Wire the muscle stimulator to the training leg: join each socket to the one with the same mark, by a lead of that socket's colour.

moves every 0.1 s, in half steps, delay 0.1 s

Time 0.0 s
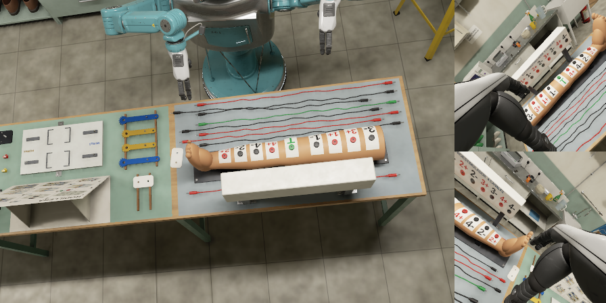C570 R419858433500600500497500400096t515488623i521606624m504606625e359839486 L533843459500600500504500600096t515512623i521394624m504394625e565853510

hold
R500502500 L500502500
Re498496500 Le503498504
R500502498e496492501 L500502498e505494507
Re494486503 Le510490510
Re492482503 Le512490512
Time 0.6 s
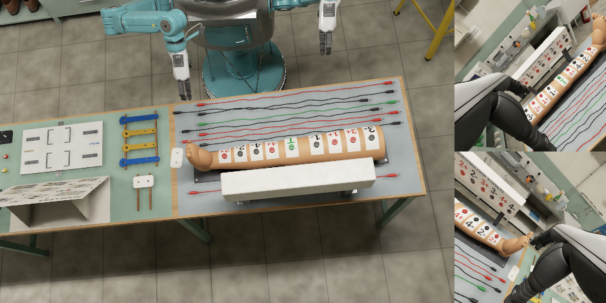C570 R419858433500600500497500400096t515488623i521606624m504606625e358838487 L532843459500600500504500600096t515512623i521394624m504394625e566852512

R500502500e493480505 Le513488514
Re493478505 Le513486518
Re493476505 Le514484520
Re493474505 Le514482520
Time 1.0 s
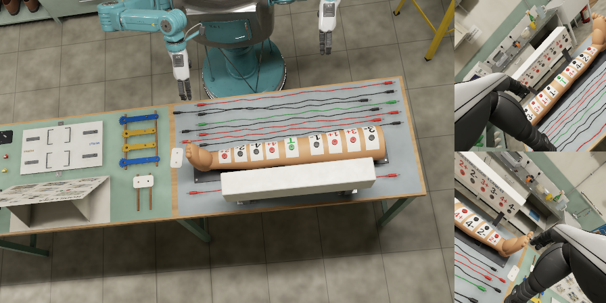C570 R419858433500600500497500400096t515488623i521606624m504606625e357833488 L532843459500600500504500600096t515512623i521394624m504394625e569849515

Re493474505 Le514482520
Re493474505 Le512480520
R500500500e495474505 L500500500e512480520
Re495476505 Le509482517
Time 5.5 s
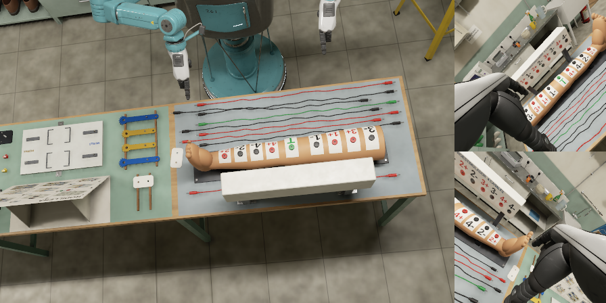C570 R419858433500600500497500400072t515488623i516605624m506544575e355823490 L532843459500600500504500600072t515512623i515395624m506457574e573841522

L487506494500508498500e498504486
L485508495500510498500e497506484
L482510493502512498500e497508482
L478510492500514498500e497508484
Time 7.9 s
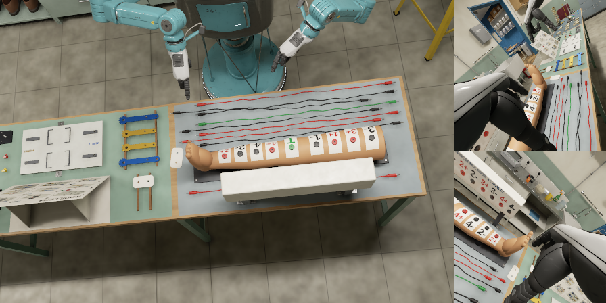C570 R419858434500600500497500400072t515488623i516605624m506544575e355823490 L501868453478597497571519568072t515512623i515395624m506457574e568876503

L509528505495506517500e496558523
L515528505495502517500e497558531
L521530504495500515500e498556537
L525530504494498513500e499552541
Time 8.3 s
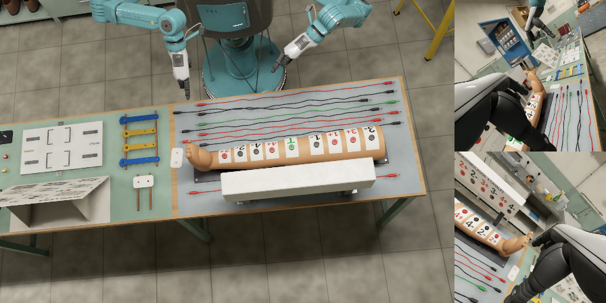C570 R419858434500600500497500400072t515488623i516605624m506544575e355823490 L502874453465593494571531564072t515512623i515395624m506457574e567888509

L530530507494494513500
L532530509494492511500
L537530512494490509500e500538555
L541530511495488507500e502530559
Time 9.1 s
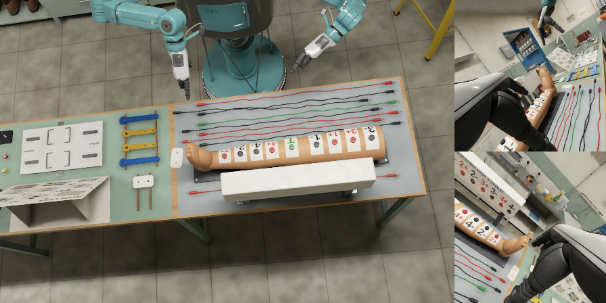C570 R419858433500600500497500400072t515488623i516605624m506544575e355823490 L517886457454587480557546568072t515512623i515395624m506457574e567905531

L546524520497486496500e501506561
L546520520497486494500e500500557
L545518523497486492500e500496557
L541518523499488492500e501494553
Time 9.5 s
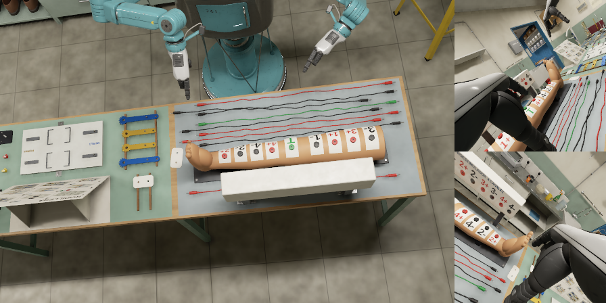C570 R419858433500600500497500400072t515488623i516605624m506544575e355823490 L527891461458587472551547572072t515512623i515395624m506457574e566907544

L538514522498488490500e501490549
L538510520498488490500e500488547
L534510522498490490500e499486543
L530508521501492492500e499486539
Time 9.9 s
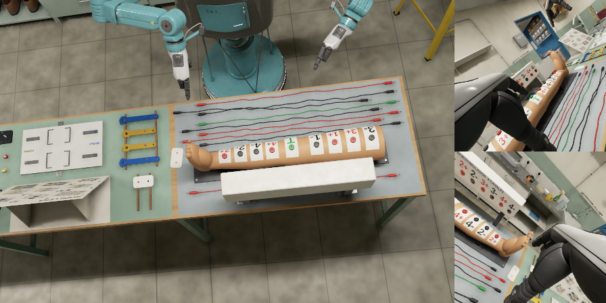C570 R419858434500600500497500400072t515488623i516605624m506544575e355823490 L537894466468589467546545576072t515512623i515395624m506457574e566904558

L527506517501492492500e500486533
L525504516501492492500e499486529
L521504515501494492500e500488524
L518502511499496492500e500488520
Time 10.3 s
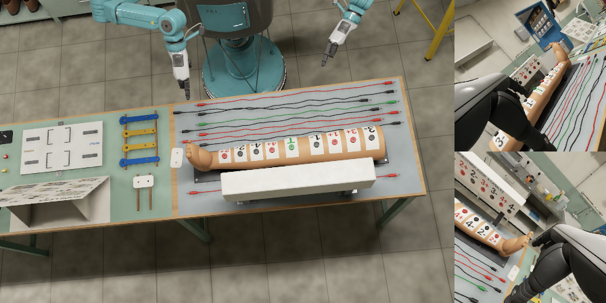C570 R419858433500600500497500400072t515488623i516605624m506544575e355823490 L543895470475590465544543579072t515512623i515395624m506457574e566902564

L514502510499496494500e499490516
L510500508e499492514
L507500505502498498500
L504500501
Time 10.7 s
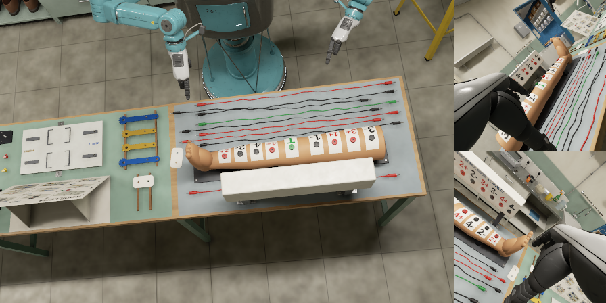C570 R419858434500600500497500400072t515488623i516605624m506544575e355823490 L545896472479591464544541580072t515512623i515395624m506457574e566900567

L502500500500500498500
L500500500
hold
hold
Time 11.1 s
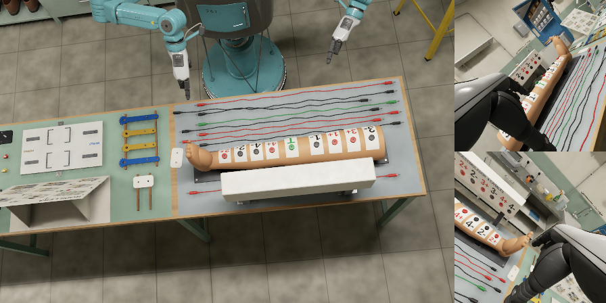C570 R419858433500600500497500400072t515488623i516605624m506544575e355823490 L546896472481591464545541580072t515512623i515395624m506457574e566900567

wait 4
R502502502502498500500
R507506503504496497500
R511510506503492495500e496516491
R514514510505490493500e492524487
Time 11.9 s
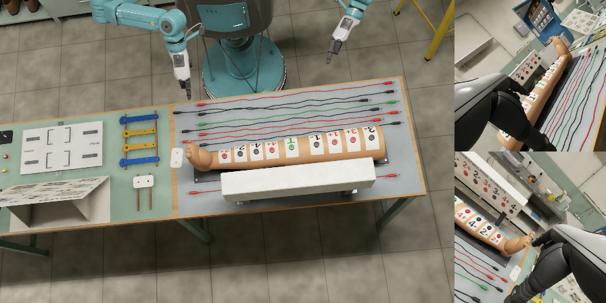C570 R421859434501600502500502400072t515488623i516605624m506544575e354824489 L546896472480591464544541580072t515512623i515395624m506457574e566900567

R517516513509488492500e493528485
R519516515510486490500e493530485
R521518517510482488500e489538484
R522518519510480486500e489544482
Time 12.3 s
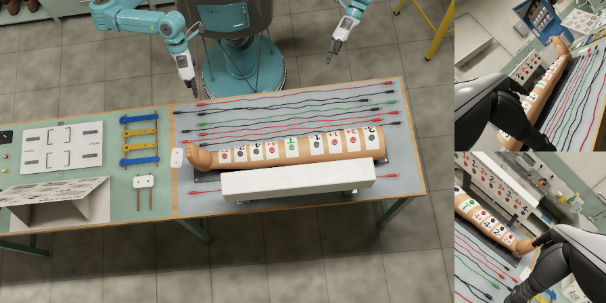C570 R424862437507599508509507401072t515488623i516605624m506544575e353829487 L546896472480591464544541580072t515512623i515395624m506457574e566900567

R520518521511480484500e485552482
R518516523511480480500e483554485
R516514524510478478500e481560487 Le500500500
R512512522510478478500e483566487
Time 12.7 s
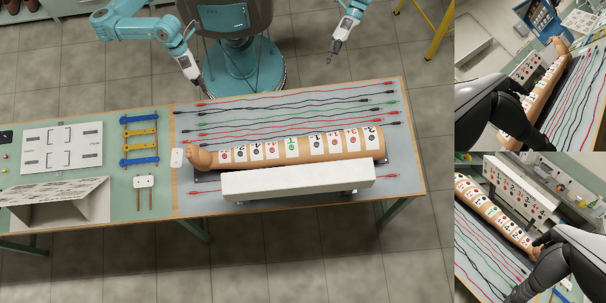C570 R429865442518597517525512404072t515488623i516605624m506544575e350839483 L546896472480591464544541580072t515512623i515395624m506457574e566900567

R506510521510478476500e480572491
R500508520509480472500e479578496
R491506520507482470500e476582502
R482506515505484471500e475584508
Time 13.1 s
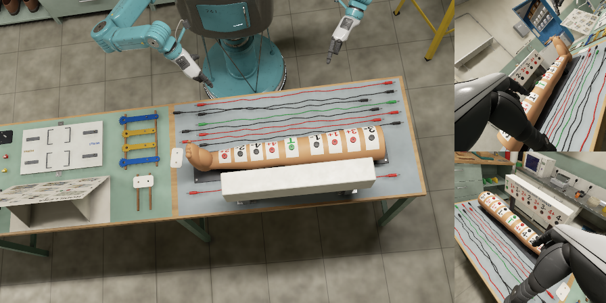C570 R430867448534590528544511411072t515488623i516605624m506544575e345859481 L546896472480591464545541580072t515512623i515395624m506457574e566900567

R474504513503486469500e476584514
R463506511501488469500e475586521
R455508508499492470500e475586529
R446510505497494472500e476584537
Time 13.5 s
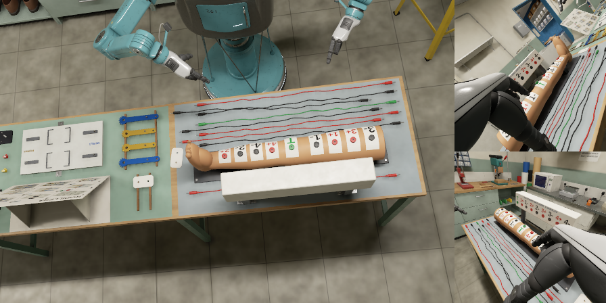C570 R423868450551580532553501415072t515488623i516605624m506544575e339877486 L546896472480591464544541580072t515512623i515395624m506457574e566900567

R438512505495498472500e475580545
R430516506493502475500e475578553
R424520507492506477500e474572559
R420524508491510481500e473566566
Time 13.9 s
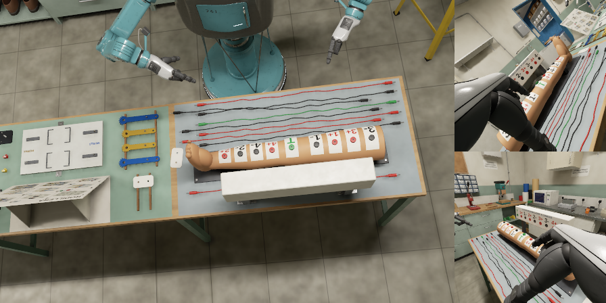C570 R409870451566570527550486415072t515488623i516605624m506544575e334894497 L546896472480591464545541580072t515512623i515395624m506457574e566900567

R415528513489512486500e474558572
R414528517488514490500e475550578
R412528522489514494500e477540579
R415528525488516500500e478532581
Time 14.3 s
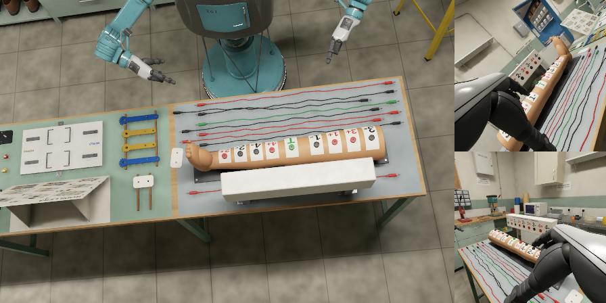C570 R393875453573566516541476412072t515488623i516605624m506544575e329903509 L546896472480591464545541580072t515512623i515395624m506457574e566900567

R416528529487516504500e478524583
R420526532487516508500e478516583
R427524535488514510500e480508581
R433522534486514515500e483502578
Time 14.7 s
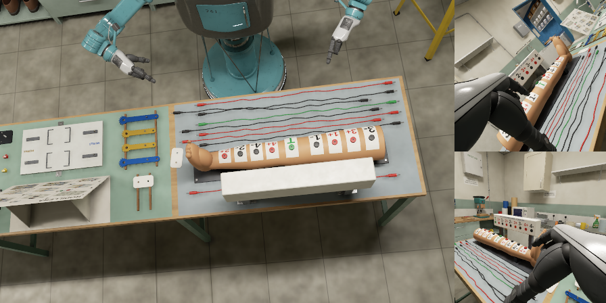C570 R376881459572569500531468410072t515488623i516605624m506544575e325908527 L546896472480591464545541580072t515512623i515395624m506457574e566900567

R437522534487512517500e487498573
R443522532485510519500e490496571
R448522529485510521500e494496568
R450522527486508523500e495492564
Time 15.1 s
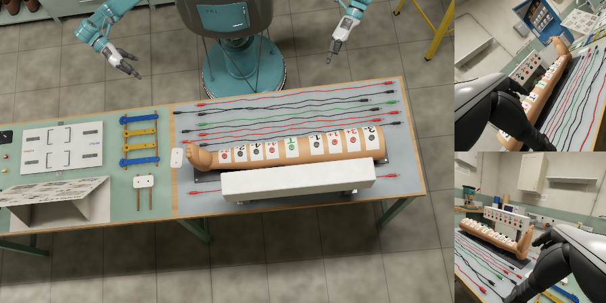C570 R362886466563577486527461412072t515488623i516605624m506544575e322909543 L546896472480591464544541580072t515512623i515395624m506457574e566900567

R452522527488508522500e499492561
R456522526488508522500e500490559
R458520526488506522500e502490557
R459518523490504522500e503486550
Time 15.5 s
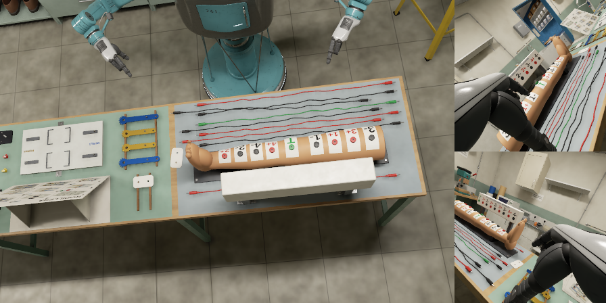C570 R351891471548584474528457414072t515488623i516605624m506544575e322907557 L546896472480591464544541580072t515512623i515395624m506457574e566900567

R463514523492504522500e502484546
R465512522494504521500e501484542
R469510520494504521500e503484538
R473508517495504519500e504484534 L500500500
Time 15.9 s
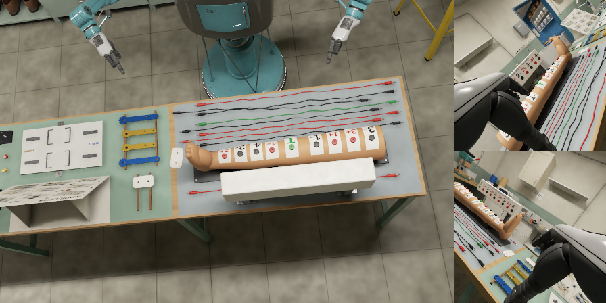C570 R343894476533588467533457416072t515488623i516605624m506544575e322905567 L546896472480591464544541580072t515512623i515395624m506457574e566900567

R476506516495502517500e503484528
R480504514497500517500e500486524
R484502511498500513500e499486518
R487502508500502510500e500490514
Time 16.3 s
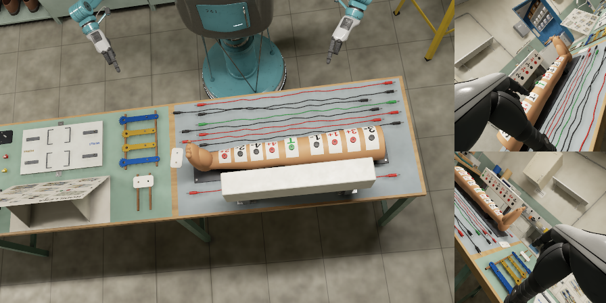C570 R337896479521591464538458417072t515488623i516605624m506544575e323901574 L546896472480591464544541580072t515512623i515395624m506457574e566900567

R491502508499502506500e502494510
R495500505499500504500e501496506
hold
R500500500
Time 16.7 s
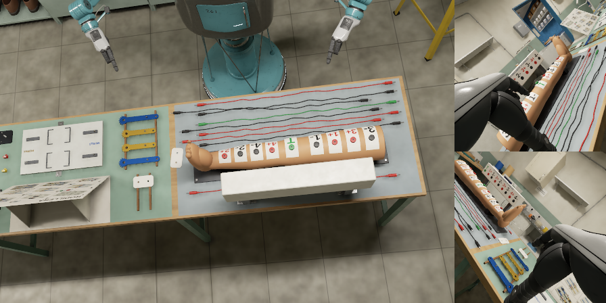C570 R336896480517591463538459417072t515488623i516605624m506544575e323900576 L546896472480591464544541580072t515512623i515395624m506457574e566900567

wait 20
B501502500
B507508502
B514516505
B522526508
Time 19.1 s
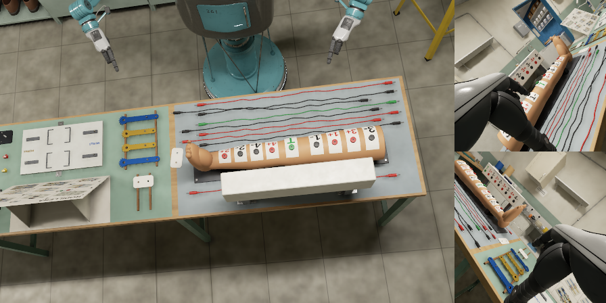C570 R338896478518591463539459417072t515488623i516605624m506544575e326900572 L548895471481591464544541580072t515512623i515395624m506457574e569900565

B529534509
B534540511
B538544513
B540547513
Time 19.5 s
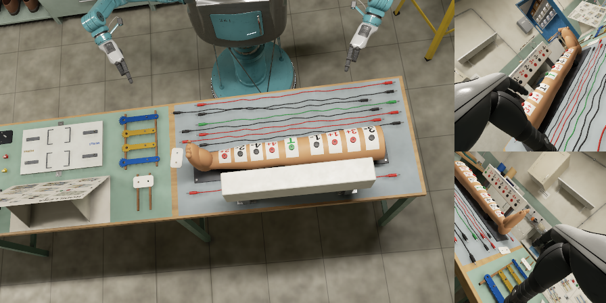C570 R353896463518591464541459418072t515488623i516605624m506544575e338900559 L564896462482591464542541581072t515512623i515395624m506457574e580900557

B541549513
B540548513
B538545513
B534540512
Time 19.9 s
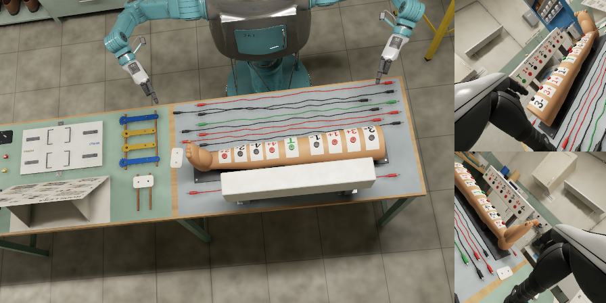C570 R379896441520591464544459420072t515488623i516605624m506544575e359900536 L589896448483591463539541583072t515512623i515395624m506457574e602900544

B529534510
B522526507
B515518505
B508509503
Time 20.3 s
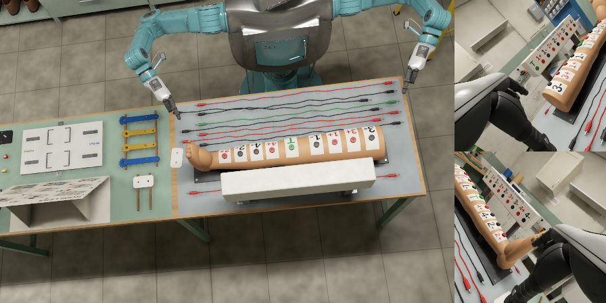C570 R398896425521591465547460421072t515488623i516605624m506544575e375900519 L608896439484591463536541584072t515512623i515395624m506457574e617900535

hold
hold
hold
hold
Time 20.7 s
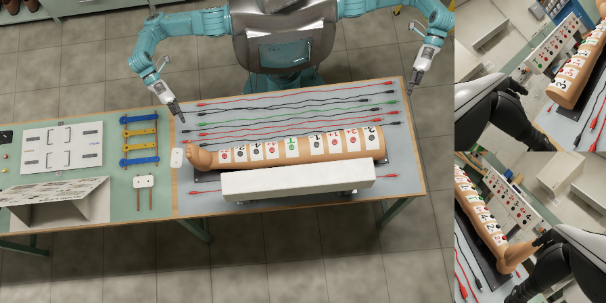C570 R400896423521591465547459422072t515488623i516605624m506544575e377900517 L610896438484591462536541584072t515512623i515395624m506457574e620900534

hold
hold
hold
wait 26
R496512478506502499500t500502501i499498501 L498512476505500503500t500498501i500508502
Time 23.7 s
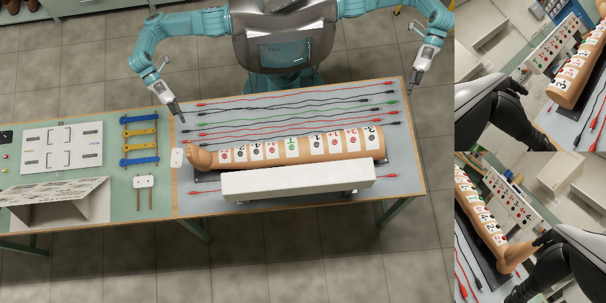C570 R401896423521591465547459422072t515488623i516605624m506544575e378900517 L610896438484591462536541584072t515512623i515395624m506457574e620900534

R492526453510502498500t500507501i499493501 L495524450509498506500t500493502i500513502
R488534435513504496500t500512501i500488501 L492534430513496506500t500488501i500516497
R486536431513504496500t500513501i500489500 L491536424514496508500t500488501i500512494
R486536431513504496500t500511501i500493499 L491536424514498508500t500490500i500511487
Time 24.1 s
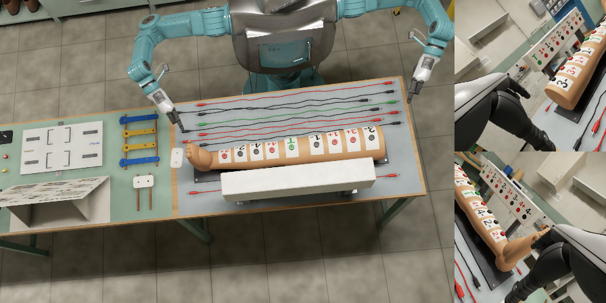C570 R399900415522593471545464419063t515493624i515597626m506544575e374896511 L609900429482593468533537587060t515507624i515408625m506457574e625896529

R488534433514504498500i500492490 L493534426514498508500i501511485
R492530443512504498500t500501497i501488483 L493528436511498506500i501511489
R496522456508504497500t500504493i501489483 L496522452509498505500t500500497i501510494
R498512476t500509486i501491490 L497512474t500496493i501509499
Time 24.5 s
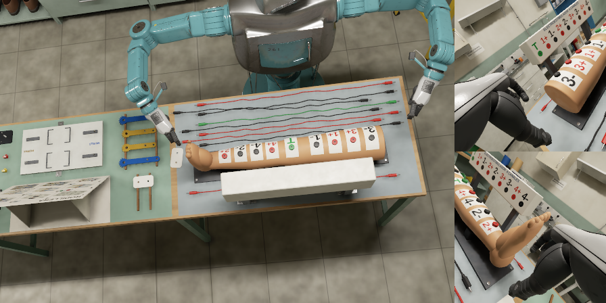C570 R397908400524595481542472414042t515504624i516580613m506544575e368885498 L607908413476595478530529591040t515496625i516425608m506457574e633882514

R499504492500502500500t500511483i501490497 Lt500490486i501511500
R500500500t500510487i501489500 Lt501489483i501505500
Rt501510493i501490500 Lt501490488i501505500
Rt501510498i500495500 Lt501491494i500502500
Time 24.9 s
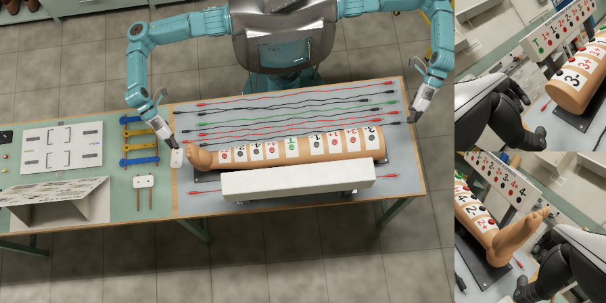C570 R397909398525595481541472413024t516517607i517568608m506544575e368885497 L607909411476595479529528591024t516485610i518435608m506457574e634882513

Rt501511500i500497500 Lt501490498
Rt501508500i500498500 L500500500t501489499
Rt501502500i501497499 Lt500495499i500503499
Rt500504497i502489495m500500498 Lt500494497i502510495m500500498e496518499
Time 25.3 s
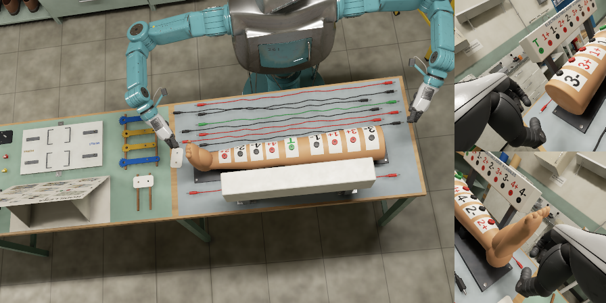C570 R397909398525595481541472413010t517529607i518564608m506544574e368885497 L607909411476595479529528591012t517473607i518436608m506457574e634882513

Rt500499500i500499500m500499500 Lt501500500i500500499m500499500e491536495
Rt500503499i500498500m500500499 Lt501498500i500499500e489544494
Rt500500501i499506502m500500501 Li499494502m500500501e488544490
Lt500499501i499497502e485546486
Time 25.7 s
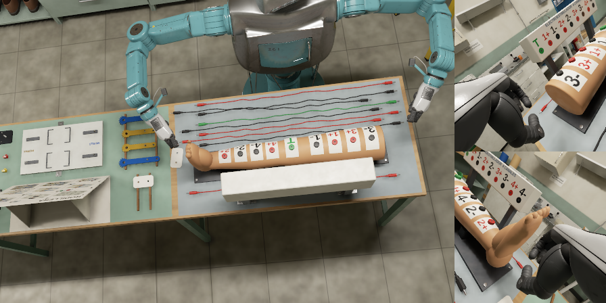C570 R397909398525595481541472413007t517530606i518560607m506543574e368885497 L607909411476595479529528591008t518471606i518439606m506456574e632887512

Ri499503501 Le481552483
L500500500500498500500e481544485
Le490522492
hold
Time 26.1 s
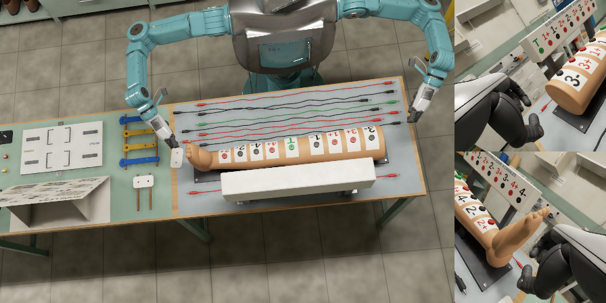C570 R397909398525595481541472413008t517530606i518564608m506543574e368885497 L607909411476595479529528591009t518470607i518436608m506457574e629897509

hold
hold
hold
Re504512497
Re509528492
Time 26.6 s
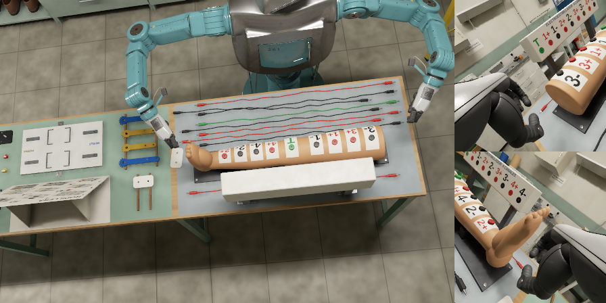C570 R397909398525595481541472413008t517530606i518564608m506543574e368885497 L607909411476595479529528592009t518470607i518436608m506457574e628898509

Re512538490
Re514540487
Re516540485
hold
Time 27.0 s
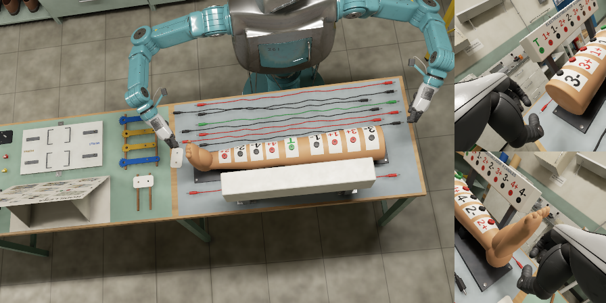C570 R397909398525595481541472413008t517530606i518564608m506543574e371894494 L607909411476595479529528592009t518470607i518436608m506457574e628898509

Re505512495
hold
hold
R502510479504500499500 L498510478505500503500
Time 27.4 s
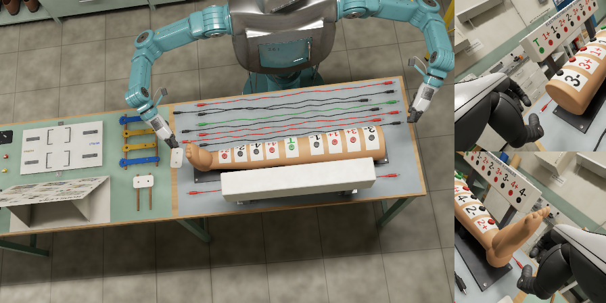C570 R397909398525595481541472413008t517530606i518564608m506543574e372896494 L607909411476595479529528592009t518470607i518436608m506457574e628898509

R504522457510502498500 L494522454509500506500
R506530440514504498500 L493530436511498506500
R503532437513504496500e495470438 L494534432514496508500e504486432
R501532437511504496500e510498429 L496534432514496508500
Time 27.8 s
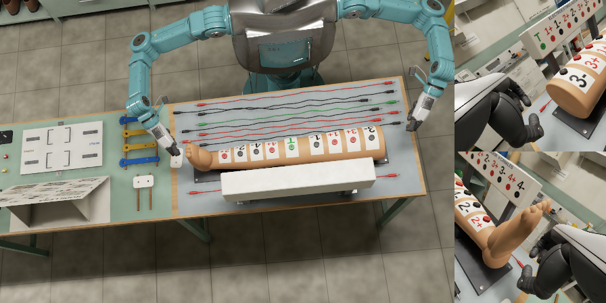C570 R398914389526596488539478411008t517530606i518564608m506543574e369887483 L606914401473595485527522594009t518470607i518436608m506457574e631892497

R505532434511504496500e523520423 L493532428514496508500
R506532432514504498500 L491532428514496508500
R507536426516504497500 L490536423514496508500
R506540420515506495500 L491542416516496509500
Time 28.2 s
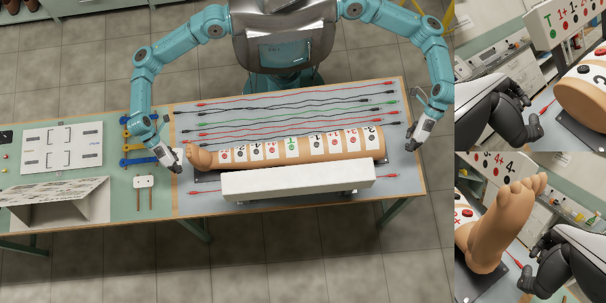C570 R399920377528596496537486408008t517530606i518564608m506543574e374891471 L604920389468594494524515596009t518470607i518436608m506457574e627896484

R508544419515506495500 L491546414516496509500
R507546428516504497500 L490548423516496509500
R505546446512504498500 L494548442514498508500
R502542467510504498500 L496544464511498504500
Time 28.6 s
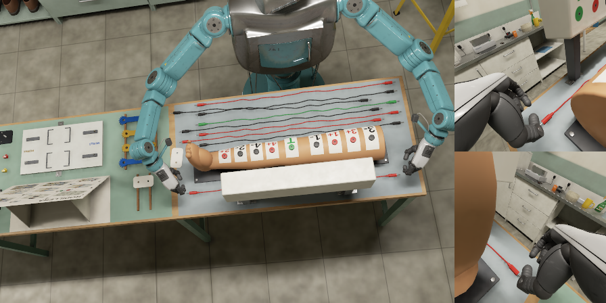C570 R400930362531595508534496406008t517530606i518564608m506543574e387894449 L602930372461592504521504598009t518470607i518436608m506457574e615898462

R501526486 L499528484
L501510494
hold
hold
